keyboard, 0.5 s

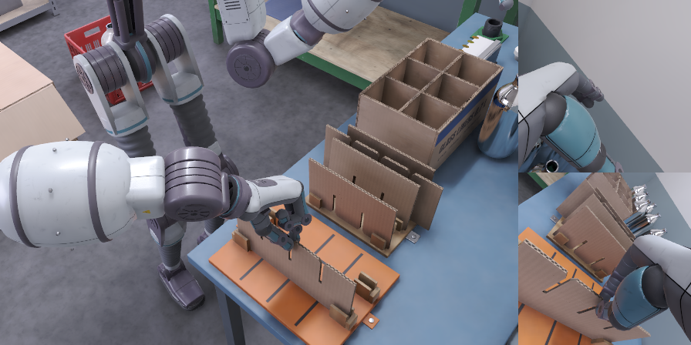R 21 720 505, 28 94 -19, 75 -9 66, 0, tips 21 50 152, 25 68 155, 8 56 79. L 463 443 827, 44 40 -80, -89 9 -45, 119, tips 21 14 152, 30 -130 154, 6 -130 154. Camera 1603, -3 74 68, 100 5 0

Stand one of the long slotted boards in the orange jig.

R> r7 thumb -3 -10 3 index -2 11 4
